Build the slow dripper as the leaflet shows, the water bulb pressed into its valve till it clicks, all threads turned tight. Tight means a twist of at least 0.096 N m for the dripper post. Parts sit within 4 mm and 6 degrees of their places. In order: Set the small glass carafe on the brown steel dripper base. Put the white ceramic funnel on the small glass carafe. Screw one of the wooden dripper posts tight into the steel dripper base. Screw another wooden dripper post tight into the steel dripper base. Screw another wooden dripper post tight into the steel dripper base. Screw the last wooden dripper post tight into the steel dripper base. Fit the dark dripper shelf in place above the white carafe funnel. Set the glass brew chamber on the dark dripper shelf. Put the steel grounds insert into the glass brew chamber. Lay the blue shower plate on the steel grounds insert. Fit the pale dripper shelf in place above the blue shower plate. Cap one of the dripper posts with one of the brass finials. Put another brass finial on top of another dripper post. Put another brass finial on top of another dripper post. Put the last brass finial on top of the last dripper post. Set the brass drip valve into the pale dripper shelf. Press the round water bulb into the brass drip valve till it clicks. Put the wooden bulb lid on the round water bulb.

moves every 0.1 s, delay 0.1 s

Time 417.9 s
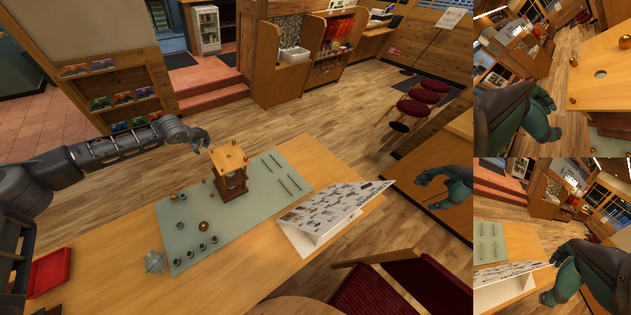C552 R633601297500600501532499595062t515508625i523585626m506585626r490541566e637572186 L461636366492600504454500411035t515478624i523428625m507428625r490460566e389572282 E513552

L482550490500494500500
L485552492500494500500
L490553494500494500500e503517500
L494553496500493500500
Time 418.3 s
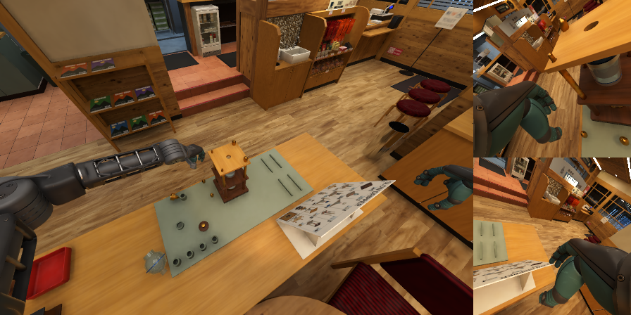C552 R633601297500600501532499595062t515508625i523585626m506585626r490541566e637572186 L453658362492600503462500407035t515478624i523428625m507428625r490460566e385580278 E513552

L497553498500494500500
L499552499500494500500
L500542500500495500500
L500530500500497500500
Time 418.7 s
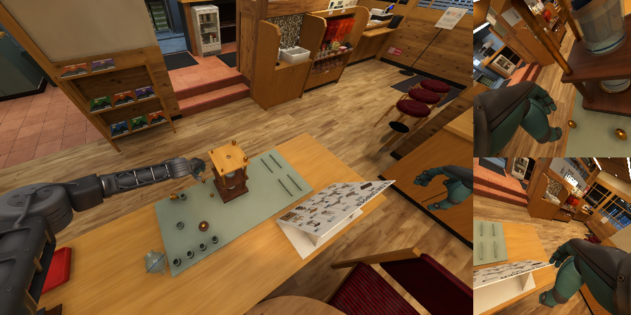C551 R632600299500600501532499595062t515508625i523585626m506585626r490541566e635572188 L451679364492600502471500404035t515478624i523428625m507428625r490460566e388589282 E513552

L499516500e506506502
L500506500501499500500e503500502
Le501499501
L500499500500500500500
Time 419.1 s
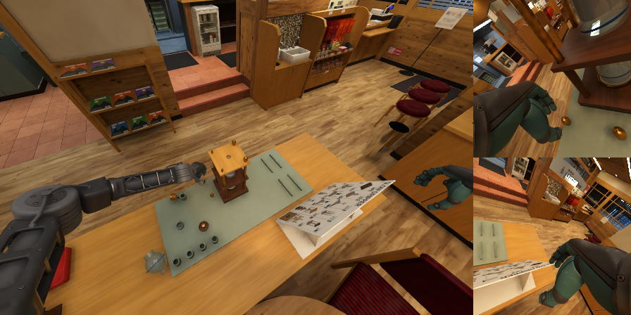C551 R632600299500600501532499595062t515508625i523585626m506585626r490541566e635572188 L451685364492600503473500404035t515478624i523428625m507428625r490460566e391593283 E513552

hold
hold
hold
L502507501
L504514502
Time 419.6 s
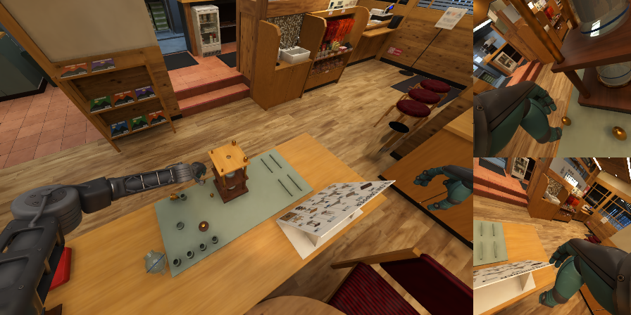C551 R632600299500600501532499595062t515508625i523585626m506585626r490541566e635572188 L451685364492600502473500404035t515478624i523428625m507428625r490460566e391592283 E513552

L506519502
L504520501
L502519501
L501516500
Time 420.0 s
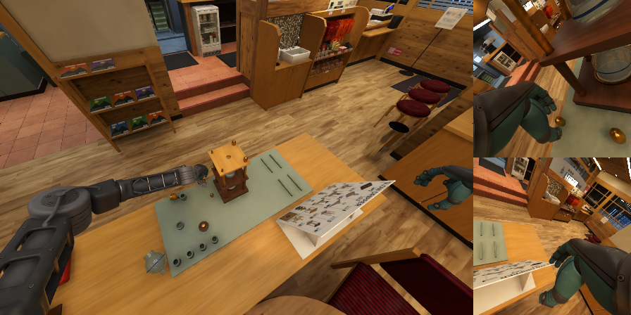C551 R632600299500600501532499595062t515508625i523585626m506585626r490541566e635572188 L453692365492600502473500404035t515478624i523428625m507428625r490460566e395597284 E513552

L501509500
hold
hold
hold
